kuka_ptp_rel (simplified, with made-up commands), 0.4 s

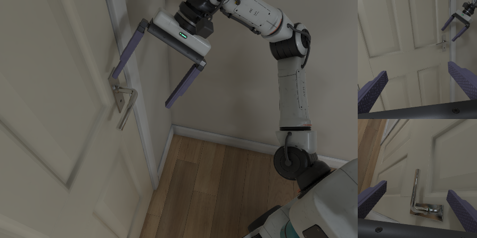R joints 42 132 -8 84 -45 86 -64, 325 -529 1090, 69 4 -72, 60 -59 54, 128. L joints 63 34 8 134 -80 83 21, 329 98 1082, 37 -92 -7, -93 -38 3, 128. Torso joints 90. Camera 465 -138 1592, -28 -46 -84, -86 52 -1

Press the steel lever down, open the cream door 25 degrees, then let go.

R: PTP_REL {A1 0.04, A2 -2.40, A3 -2.52, A4 4.80, A5 -2.68, A6 -5.71, A7 2.31}
R: GRIP(88.0)
